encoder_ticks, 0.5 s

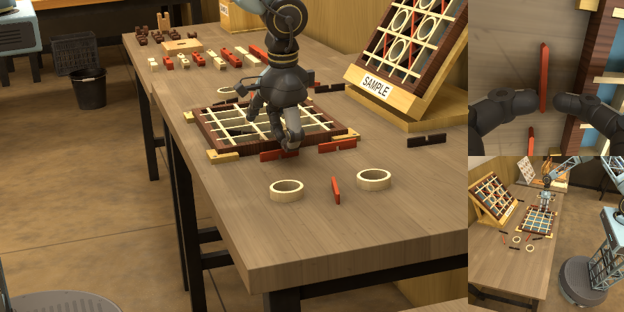R joints 70 67 45 91 -48 50 -97, 612 -424 32, 0 16 -99, 1 99 16, 13, tips 0 -19 158, 30 125 157, 0 17 160, -30 123 159. Torso joints 623. Camera 142 -1736 508, 25 91 -34, 95 -30 -9
2844,2808,2563,3088,1502,2611,945,13,0,-19,158,30,125,157,0,17,160,-30,123,159,623

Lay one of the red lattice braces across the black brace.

2840,2814,2556,3086,1499,2604,949,9,0,-16,158,30,125,157,0,14,160,-30,125,157,623
